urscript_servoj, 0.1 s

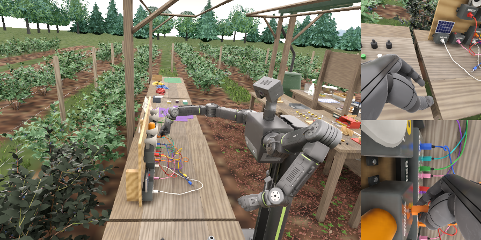R joints 85 48 -85 65 94 -63 145, 686 -305 1037, 65 62 -43, -20 -42 -89, 0, tips 3 36 101, 13 52 106, 5 38 53, -8 36 47, -18 35 43. L joints 10 132 -69 127 -147 -39 -75, 269 367 1023, -5 -75 -66, -98 -9 17, 11, tips 13 -23 105, 13 -57 106, 5 -37 62, -9 -33 55, -18 -33 50. Torso joints 759. Base. Camera 653 1234 1739, -7 -93 -35, -100 6 5
servoj([1.4827, 0.8423, -1.4836, 1.1352, 1.6431, -1.0921, 2.5299]) # right
rq_move(255) # right
set_thumb([0.003, 0.036, 0.101]) # right
set_index([0.013, 0.052, 0.106]) # right
set_middle([0.005, 0.038, 0.053]) # right
set_ring([-0.008, 0.036, 0.047]) # right
set_little([-0.018, 0.035, 0.043]) # right
servoj([0.1754, 2.3024, -1.2126, 2.2171, -2.5582, -0.6775, -1.3161]) # left
rq_move(219) # left
set_thumb([0.013, -0.023, 0.105]) # left
set_index([0.013, -0.057, 0.106]) # left
set_middle([0.005, -0.037, 0.062]) # left
set_ring([-0.009, -0.033, 0.055]) # left
set_little([-0.018, -0.033, 0.050]) # left
set_torso([0.759])
set_base([0.000, 0.000, 0.0000])

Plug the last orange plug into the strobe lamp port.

servoj([1.4795, 0.8155, -1.4797, 1.0975, 1.6454, -1.0823, 2.5141]) # right
set_thumb([0.015, 0.056, 0.092]) # right
set_index([0.019, 0.021, 0.091]) # right
set_little([-0.018, 0.034, 0.043]) # right
servoj([0.1702, 2.2974, -1.2052, 2.2114, -2.5588, -0.6759, -1.3110]) # left
set_index([0.013, -0.056, 0.106]) # left
set_middle([0.005, -0.036, 0.063]) # left
set_little([-0.017, -0.033, 0.050]) # left
set_base([0.000, 0.000, 0.0005])
